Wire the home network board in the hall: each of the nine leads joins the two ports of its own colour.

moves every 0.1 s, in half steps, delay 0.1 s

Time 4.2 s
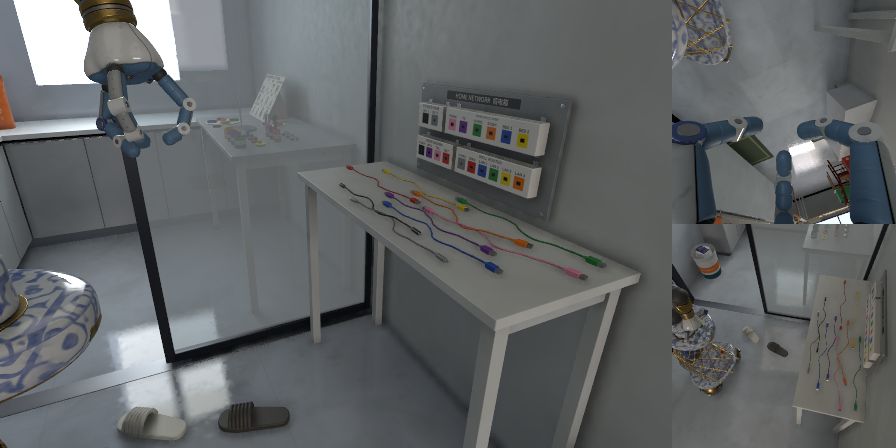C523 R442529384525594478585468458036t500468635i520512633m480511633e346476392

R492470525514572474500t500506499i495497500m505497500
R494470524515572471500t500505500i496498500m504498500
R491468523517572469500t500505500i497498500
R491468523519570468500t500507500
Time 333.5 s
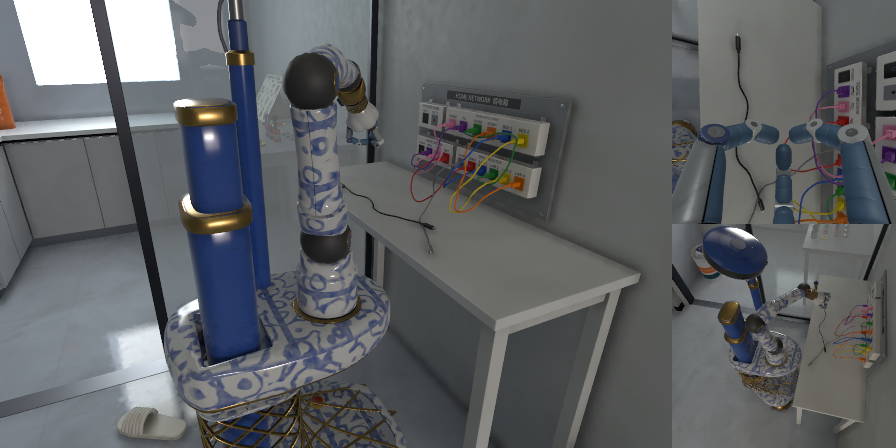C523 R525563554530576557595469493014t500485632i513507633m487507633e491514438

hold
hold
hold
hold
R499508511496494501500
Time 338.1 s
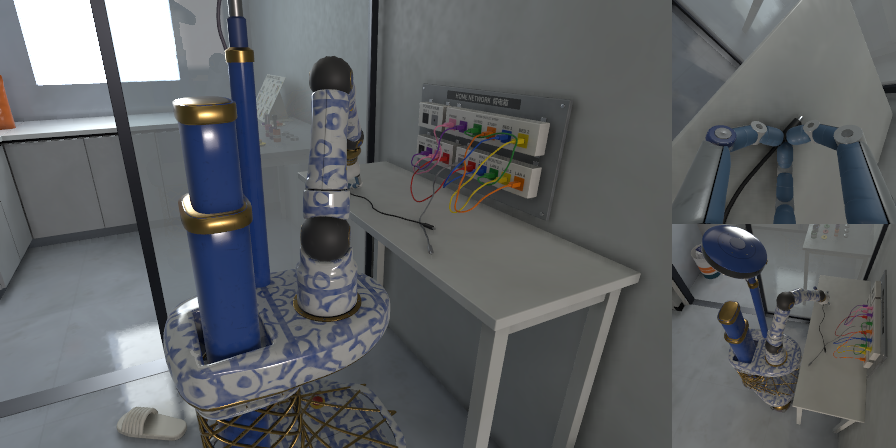C523 R505610594491579561580469552007t500490633i510506633m490507634e498516488

R500502502m506495495
R500496502i494497497
R500486502t500505497i495497498m507495495
R500476500t500505497
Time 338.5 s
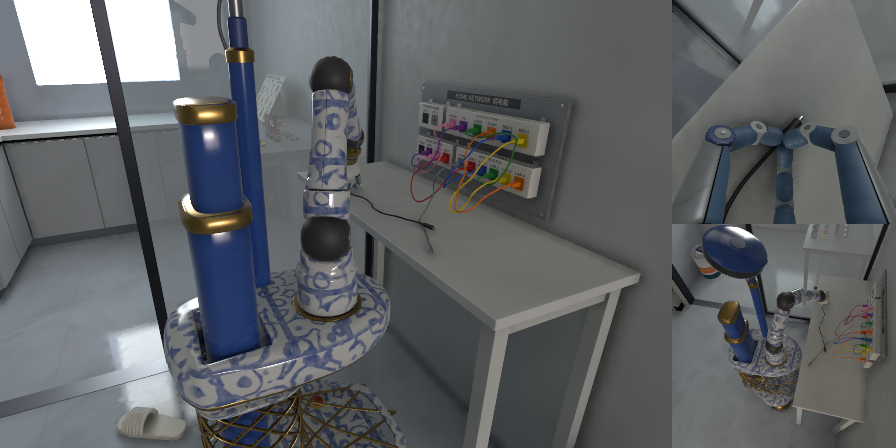C523 R505609594491579561580469552002t500490633i506503630m491506633e498516488

R500472498t500506496i496498498m507494494
R500476500m508494494
R500482500
Ri496497498
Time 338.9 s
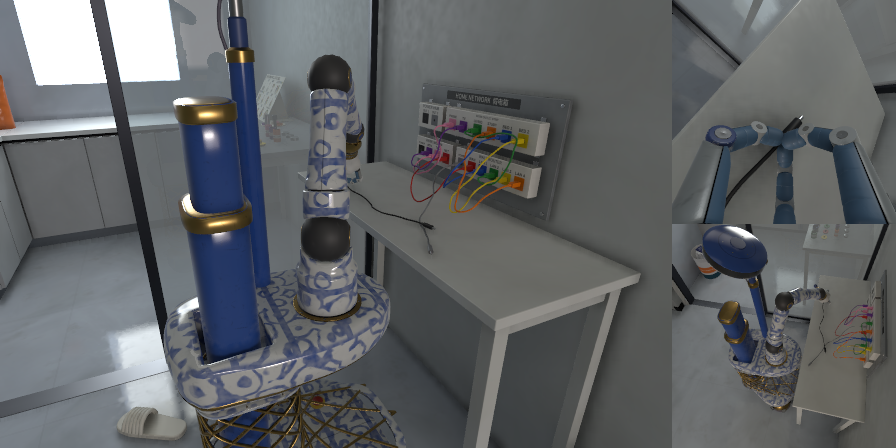C523 R505604594491579561580469552002t500490633i505503630m491506633e497515486

R500496500
hold
R500500500
R500498498
R500490485502504500500
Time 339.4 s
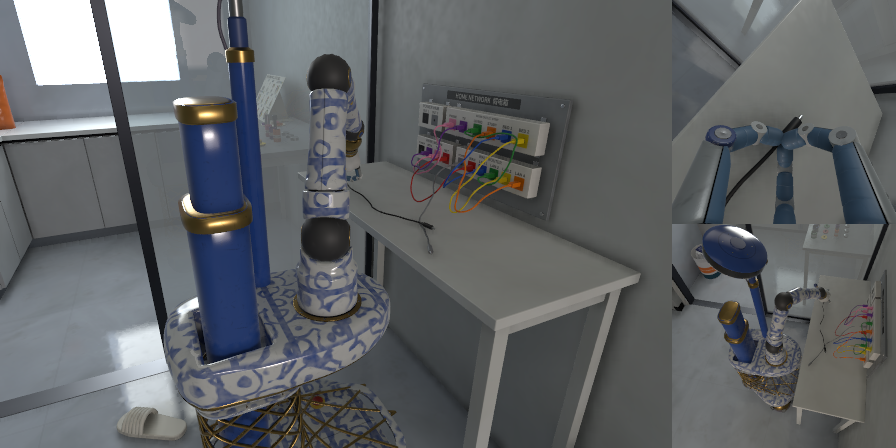C523 R505603594491579561580469552002t500490633i505503630m491506633e497515485

R505478470504508501500
R517456446509518502500
R532438430511526501500
R552428429508534500500t500507495i495497497m509494493
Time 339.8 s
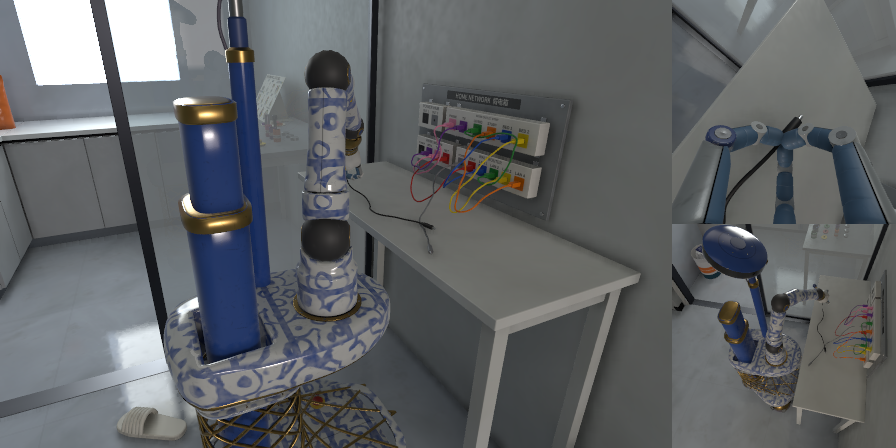C523 R507598588495577564583468545002t500490633i505503630m491506633e497512477

R573430445504540499500t500508495i494497496m510493492
R585436470500548500500t500509494i493496495m511492491
R590442496496556501500
R586458522492562502500t500509494
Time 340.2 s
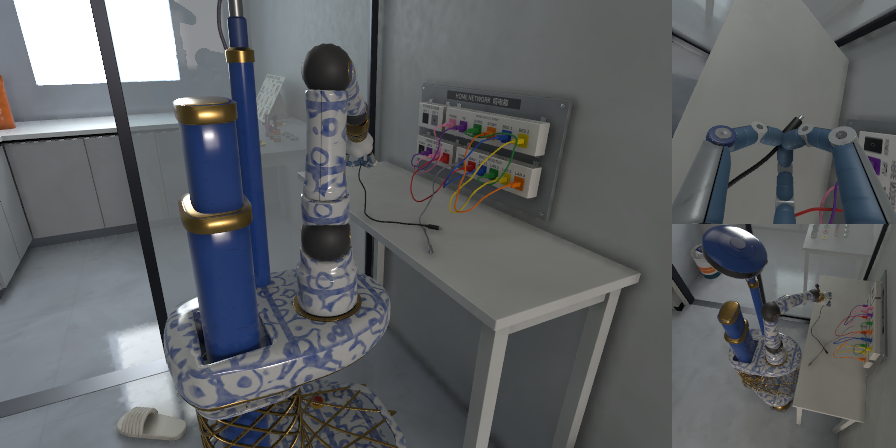C523 R521584576513574566593467519001t500491633i505503630m491507633e497510460

R578470540492562502500
R572484556493562504500
R568496565495564503500
R567512576498564500500e498540632
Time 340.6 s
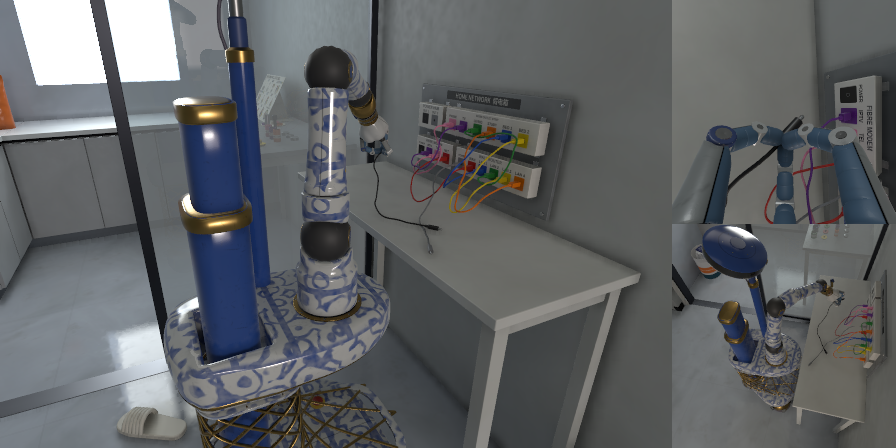C523 R538577583536578551593470479001t500491633i504503630m491507634e498512473

R564522583501562498500
R563524577503552495500
R562522565503538495500
R551514545501522496500
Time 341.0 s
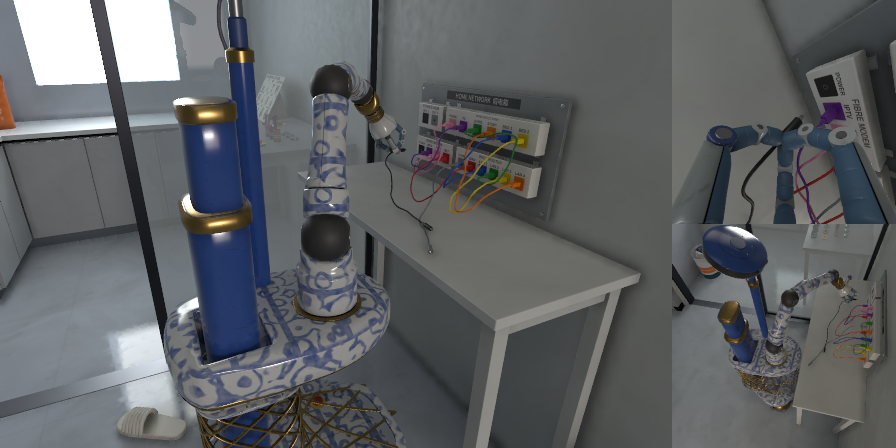C523 R552581598554579530576470443001t500491633i504503630m491507634e498522501

R535508526501510498500
R519500512i494496496m510492491
R509500504t500507495i496497497m509493493
R502500501
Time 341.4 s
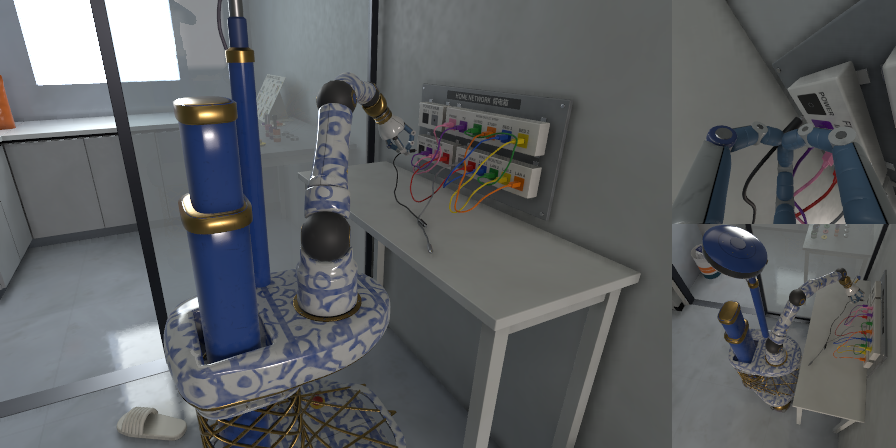C523 R560582605558578525569469435001t500491633i504503630m491507634e501530511

hold
hold
hold
R507500502
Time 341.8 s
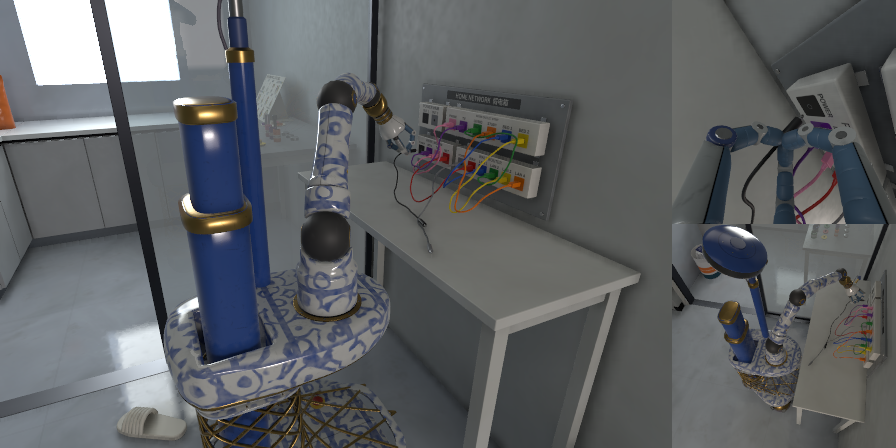C523 R560582605558577525569469435001t500491633i505503630m492507634e501530511

R512498507500502500500
R515498509
R512500507
R512500505
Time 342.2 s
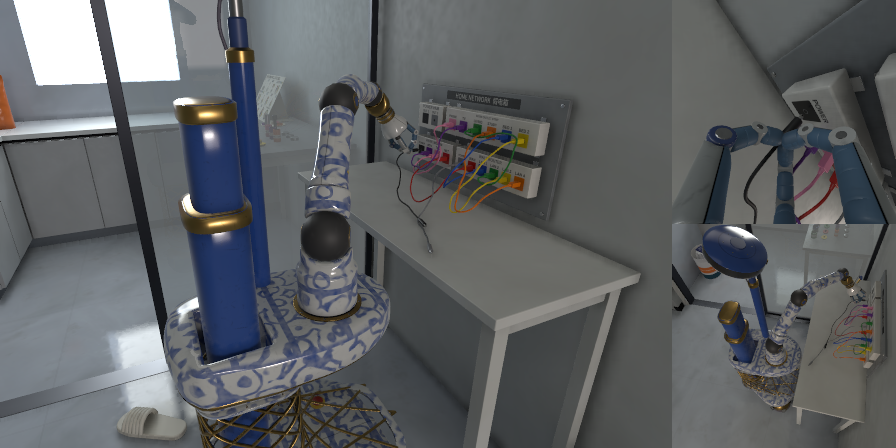C523 R562582607558577525569469434001t500491633i505503630m492507634e502531513

R512500505
R511500503
R511502503
R513500503t500508495i495496497m510493492
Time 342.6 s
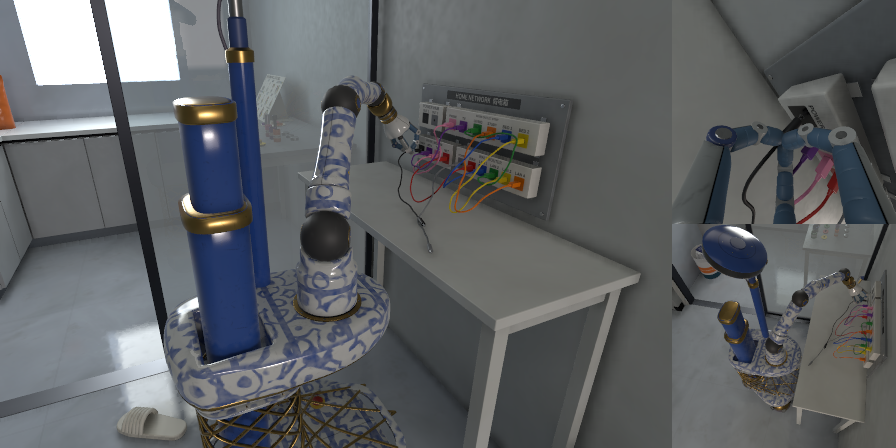C523 R564582607558578525569469434001t500491633i504503630m491507634e503533514

R516500504500502500500t500509494i494496496m511492491
R517502504t500510493i493495495m512492490
R519504503500500500500
R521502503
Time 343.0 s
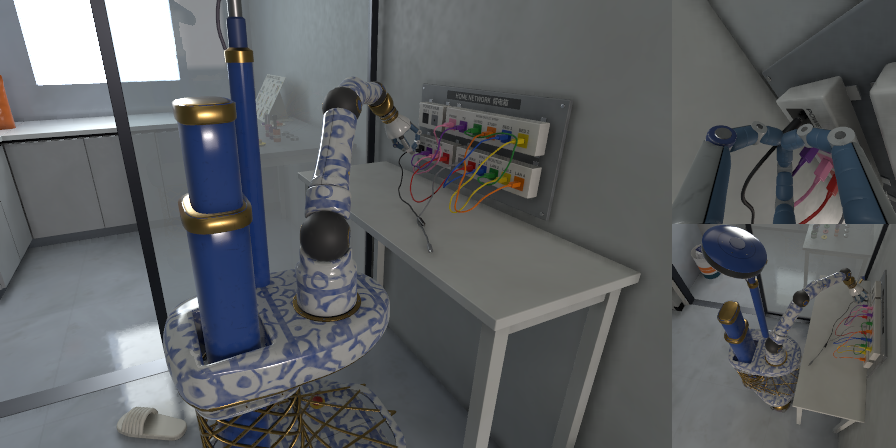C523 R565583608558578524569469434001t500490633i504503630m491506634e504534515

R526502504
R522504505
R526506504
R526506504
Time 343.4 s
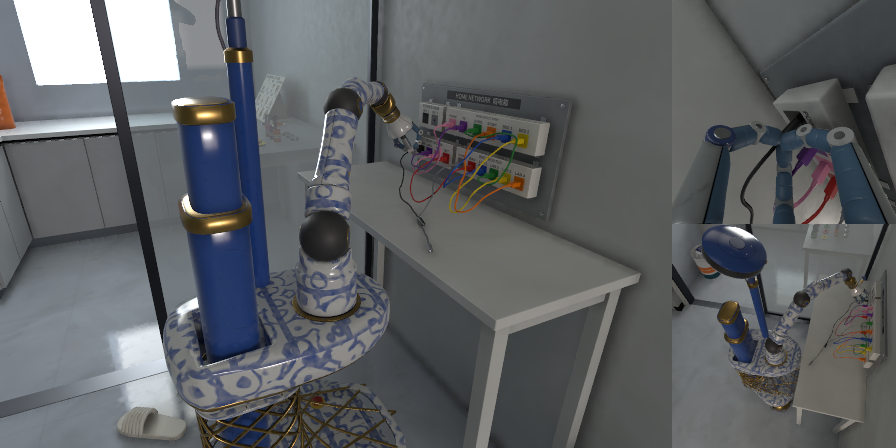C523 R566582608558578525569470435001t500490633i503502629m490506634e505535516

R523506502
R513504501
R504502501
R504502499
hold
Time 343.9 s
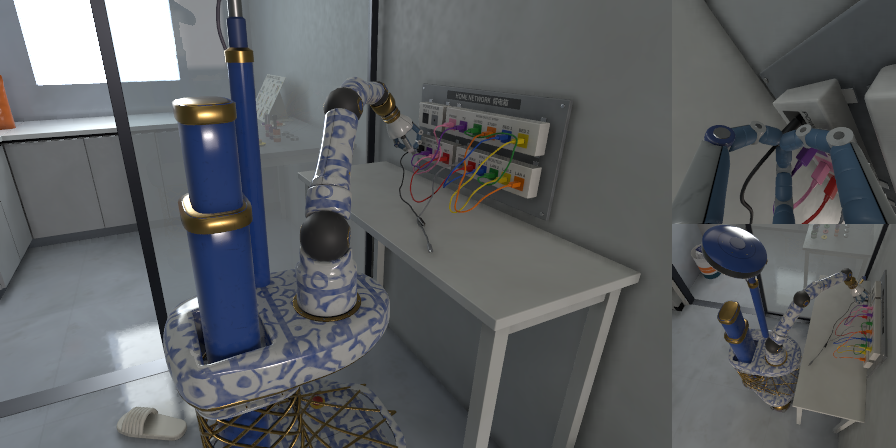C523 R567582608558578525569469434001t500489633i503502629m490506634e505534515

hold
hold
R506502499t500506496i499499498m508495493
R503502497t500497498i508504501m499500497
R501500496498500500500t500490500i514508503m493504499
